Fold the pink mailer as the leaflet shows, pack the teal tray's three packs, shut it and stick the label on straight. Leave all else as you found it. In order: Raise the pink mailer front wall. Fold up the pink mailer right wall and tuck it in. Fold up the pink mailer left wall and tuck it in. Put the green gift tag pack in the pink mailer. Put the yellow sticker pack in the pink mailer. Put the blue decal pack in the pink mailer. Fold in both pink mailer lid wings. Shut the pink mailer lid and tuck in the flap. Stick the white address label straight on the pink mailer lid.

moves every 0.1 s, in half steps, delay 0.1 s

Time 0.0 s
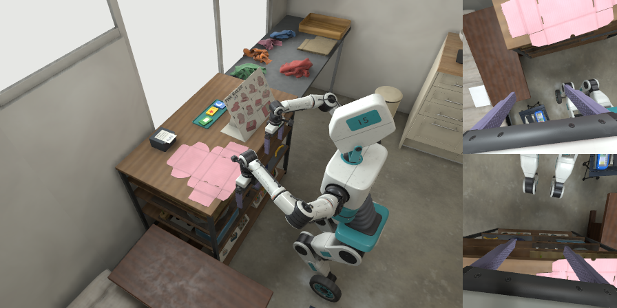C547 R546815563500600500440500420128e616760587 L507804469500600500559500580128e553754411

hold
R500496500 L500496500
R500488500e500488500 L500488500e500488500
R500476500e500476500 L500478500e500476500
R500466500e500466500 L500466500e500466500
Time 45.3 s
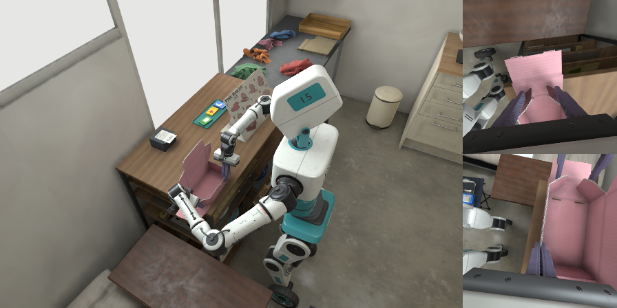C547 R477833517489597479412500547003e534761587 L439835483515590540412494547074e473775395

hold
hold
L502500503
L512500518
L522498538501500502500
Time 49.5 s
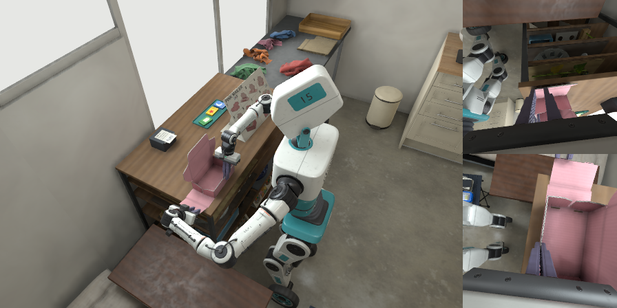C547 R478834520490598482413500549003e535761588 L443831473525579556410498544021e479773385

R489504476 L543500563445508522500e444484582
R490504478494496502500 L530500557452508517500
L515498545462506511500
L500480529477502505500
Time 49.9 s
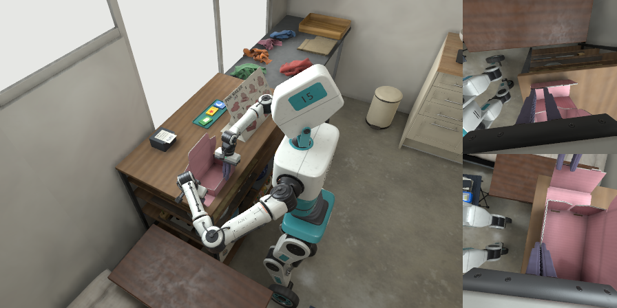C547 R478834520489598481413500549003e535761588 L448825482509597523411498546020e470769398

R498500489 L494460520491500504500
L500462522495500503500
L508484526494502502500
L514504532491500504500
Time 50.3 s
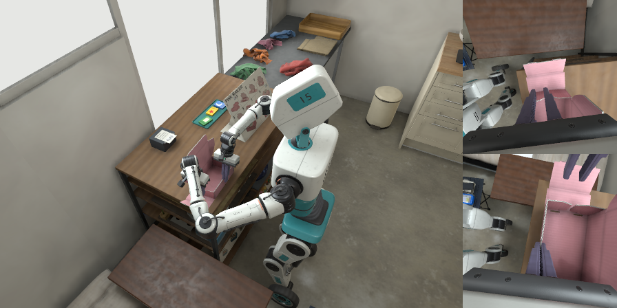C547 R477834517489597479412500547003e534762587 L448819488505599512411499546020e465766410

L517516537489500505500
L519524540488500508500
L519532536490500507500
L514536525493500504500
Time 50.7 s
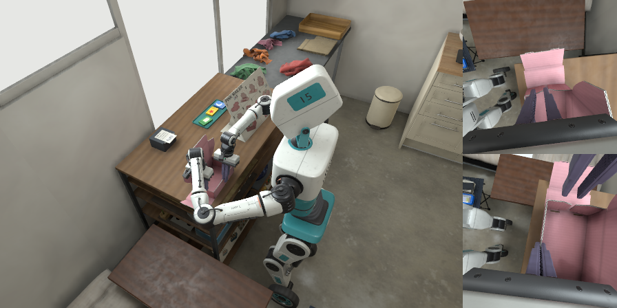C547 R477834517489597479412500547003e534762587 L452822497501600502412500547020e463767423

L508538512
L502538503497500502500
L501550497494500502500
R499500498499498503500 L497566492492500503500e503520505
